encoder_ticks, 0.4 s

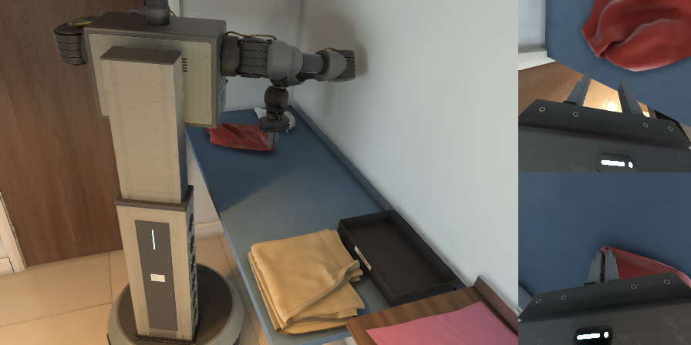R joints 72 54 -105 121 -69 -24 128, 366 -335 50, 0 0 -100, -43 90 0, 4. L joints 92 -16 -116 90 -74 -9 138, 458 -43 122, 23 12 -96, -82 -51 -26, 51. Torso joints 797. Base. Camera -1146 -362 924, 83 4 -56, 8 -100 5
2863,2657,857,3420,1261,1774,3510,4,3093,1865,732,3067,1201,1943,3623,51,797,0,0,2048

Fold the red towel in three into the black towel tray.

2862,2663,856,3431,1262,1768,3515,0,3095,1861,735,3076,1196,1940,3635,51,797,-9,0,2038
